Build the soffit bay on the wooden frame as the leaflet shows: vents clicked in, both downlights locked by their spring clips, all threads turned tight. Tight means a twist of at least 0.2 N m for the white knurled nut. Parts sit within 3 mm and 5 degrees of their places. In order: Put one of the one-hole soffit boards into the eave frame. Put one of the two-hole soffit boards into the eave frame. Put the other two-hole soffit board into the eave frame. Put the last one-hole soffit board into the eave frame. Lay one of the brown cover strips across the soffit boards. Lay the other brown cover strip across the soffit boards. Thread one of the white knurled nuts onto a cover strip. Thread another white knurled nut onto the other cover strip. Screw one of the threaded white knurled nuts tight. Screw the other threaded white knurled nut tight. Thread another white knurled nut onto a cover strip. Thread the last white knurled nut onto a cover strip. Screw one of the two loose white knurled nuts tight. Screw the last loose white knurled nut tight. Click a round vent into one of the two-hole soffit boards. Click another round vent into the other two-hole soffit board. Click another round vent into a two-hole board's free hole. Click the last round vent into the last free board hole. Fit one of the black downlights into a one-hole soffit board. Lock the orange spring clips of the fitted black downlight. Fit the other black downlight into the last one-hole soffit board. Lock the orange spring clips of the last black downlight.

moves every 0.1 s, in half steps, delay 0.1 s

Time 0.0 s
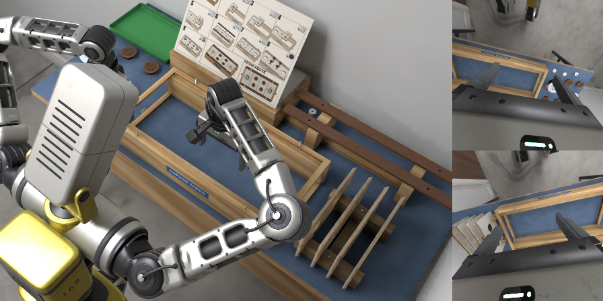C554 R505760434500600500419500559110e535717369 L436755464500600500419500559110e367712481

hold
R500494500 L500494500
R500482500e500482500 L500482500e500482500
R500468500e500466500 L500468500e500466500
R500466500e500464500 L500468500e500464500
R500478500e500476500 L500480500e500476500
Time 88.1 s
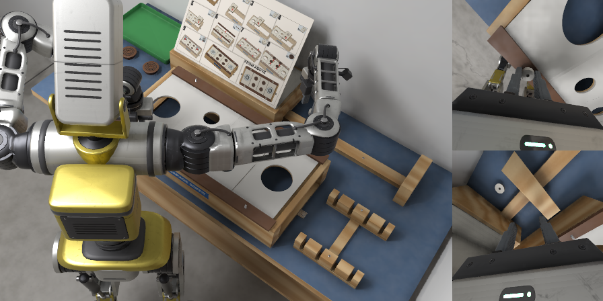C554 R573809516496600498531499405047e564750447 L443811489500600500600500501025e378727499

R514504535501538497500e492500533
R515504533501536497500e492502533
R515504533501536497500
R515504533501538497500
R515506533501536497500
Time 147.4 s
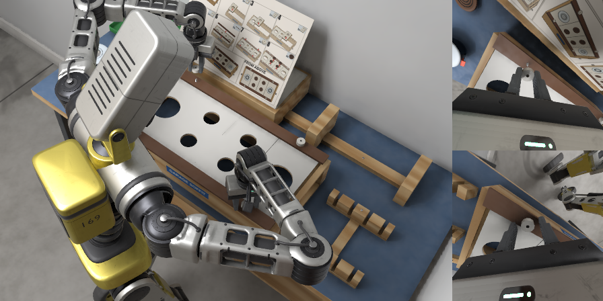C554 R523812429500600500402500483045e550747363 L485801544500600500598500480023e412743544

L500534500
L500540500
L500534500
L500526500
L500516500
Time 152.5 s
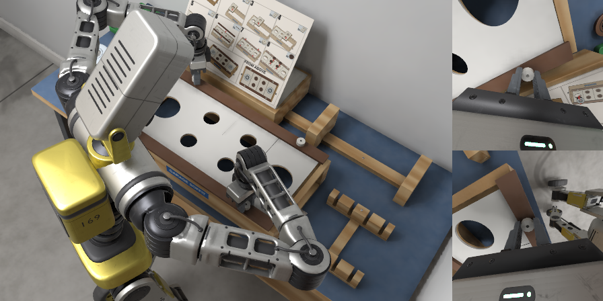C554 R523812429500600500429500430025e550753362 L485812544500600500475500597023e413747544

R500500500500436500500 L500500500500434500500
R500498500500410500500 L500500500500410500500
R501498502500398500500e502490499 L500500500500398500500
R501500502500396500500 L500498500500396500500
R500500500500396500500 L500498500500396500500
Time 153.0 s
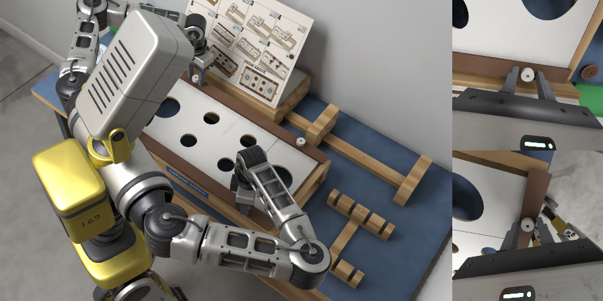C554 R523811429500600500501500400036e550752362 L485811544500600500413500550036e413747544

R499500498500396500500 L500500500500396500500e502496499
R500500500500396500500 L500500500500396500500
R500500500500396500500 L503500501500396500500
R500500500500396500500e501490502 L500502500500396500500
R500500500500396500500 L500500500500396500500e502496499
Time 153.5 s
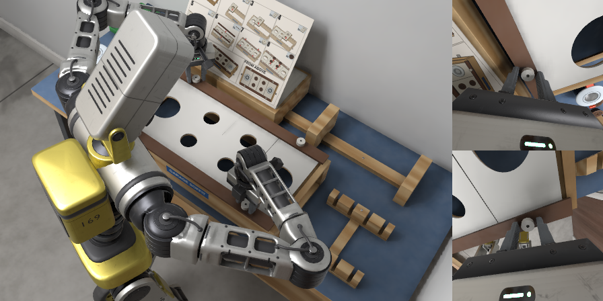C554 R523811429500600500583500444036e550751362 L485812544500600500410500457036e413747544

R500500500500396500500 L500498500500396500500
R500500500500396500500 L500500500500396500500
R500500500500396500500 L500500500500396500500
R501500502501396502500 L500500500502396499500
R500500500501396502500e499492498 L500500500502396499500e502498499
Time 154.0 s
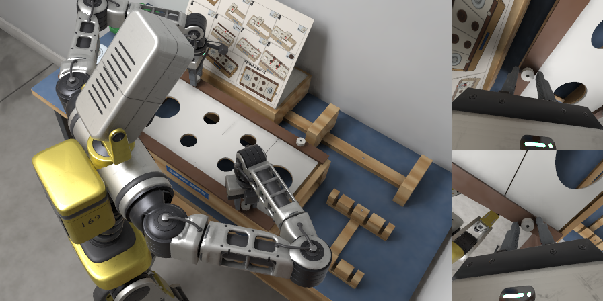C554 R523811429500600500593500537036e550750363 L485811544500600500485500401036e413747544

R502500499500396500500 L500502500500396500500
R500500500502396499500 L500500500500396500500
R500502500500396500500 L500500500500396500500
R500500500500396500500 L500500500500396500500e502494499
R500500500500396500500 L500500500500394500500
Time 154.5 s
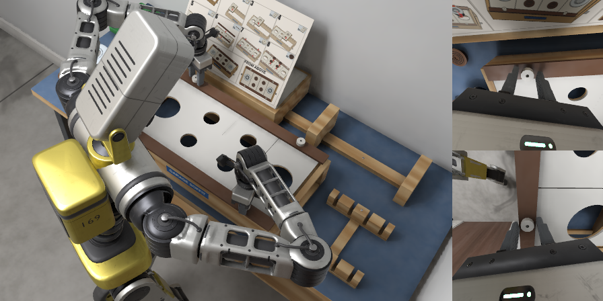C554 R523811429500600500522500598036e550749362 L485812544500600500573500432036e413746544

R500500500500396500500e502494499 L500500500500396500500
R500500500500396500500 L500500500500396500500
R500500500500396500500 L500500500500396500500
R500500500500396500500e499496503 L500500500500396500500
R500500500500396500500 L500500500500396500500
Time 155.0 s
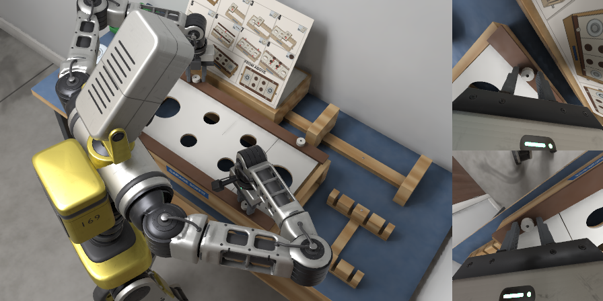C554 R523812429500600500432500573036e550748362 L485811544500600500597500523036e413746544

R500500500500396500500 L500500500500396500500
R500500500500396500500e501494502 L500500500500396500500e502496499
R500500500500402500500 L500500500500400500500
R500500500500424500500 L500500500500424500500
R500500500500454500464 L500502500500454500464
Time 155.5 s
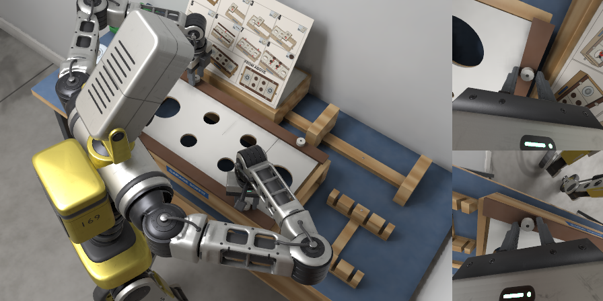C554 R523811429500600500400500493036e550747363 L485811544500600500544500590036e413746544

R500500500500492500500 L500502500500492500500
R500502500500526500500 L500502500500526500500
R500502500500562500500 L500502500500562500500
R500502500500590500500e499500503 L500502500500590500500
R500502500500604500500 L500502500500602500500
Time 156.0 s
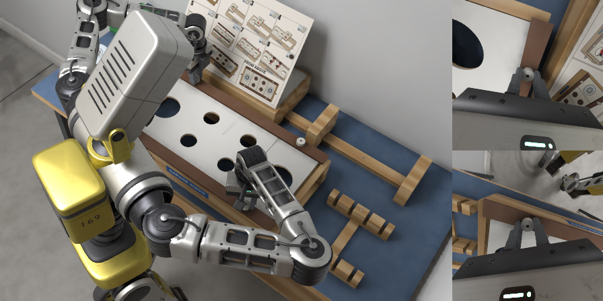C554 R523811429500600500404500527024e550748363 L485812544500600500571500570023e413747544

R500502500500606500500 L500502500500604500500e502494499
R500502500500604500500 L500502500500604500500
R500502500500604500500 L500502500500604500500
R500502500500604500500e501502502 L500502500500604500500
R500502500500604500500 L500502500500606500500
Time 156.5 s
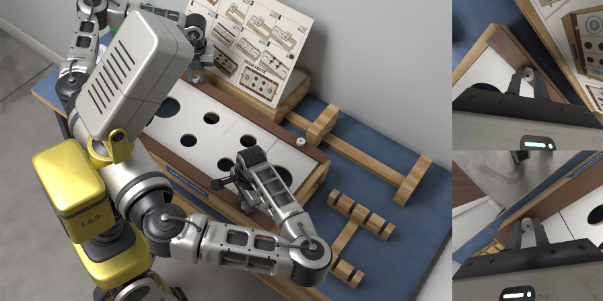C554 R523812429500600500468500595024e550749362 L485812544500600500598500481023e413746544

R500502500500604500500 L500502500500606500500
R500502500498604501500e501500504 L500502500500604500500
R500502500498604501500 L500502500500604500500
R500502500500604500500 L500502500500604500500e502494499
R500502500500604500500 L500502500500604500500
